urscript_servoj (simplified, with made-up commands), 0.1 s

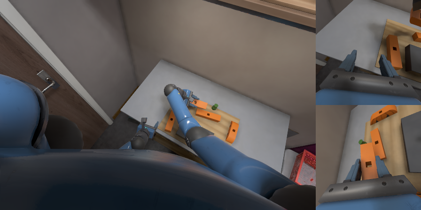R joints -32 29 51 -49 -97 -42, 558 -111 123, 20 -76 -62, -92 7 -38, 42. L joints -32 -34 110 140 34 53, 363 134 86, 79 -6 -61, -8 -100 0, 67. Torso joints 753. Base. Camera 91 17 899, 44 12 -89, 26 -96 0
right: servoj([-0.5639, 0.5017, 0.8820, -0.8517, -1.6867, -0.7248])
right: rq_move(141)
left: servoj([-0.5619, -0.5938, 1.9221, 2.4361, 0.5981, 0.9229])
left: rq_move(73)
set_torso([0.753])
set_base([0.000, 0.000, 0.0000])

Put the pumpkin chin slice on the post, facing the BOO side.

right: servoj([-0.5452, 0.5096, 0.9097, -0.7973, -1.7564, -0.6147])
right: rq_move(167)
set_base([0.000, 0.000, -0.0003])
